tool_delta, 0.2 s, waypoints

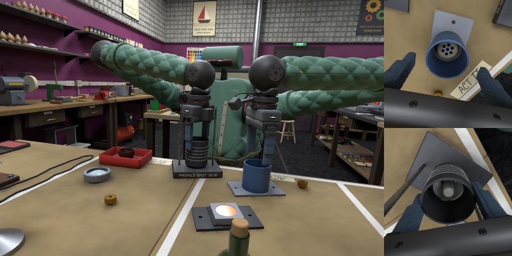R 23 185 694, 0 100 0, 62 0 79, 72. L 184 177 584, 0 100 0, -13 0 99, 96. Base. Camera 280, 1 19 98, 100 -4 0

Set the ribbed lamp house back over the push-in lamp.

R499500506500500500490 L500499500500500499500 B499500500
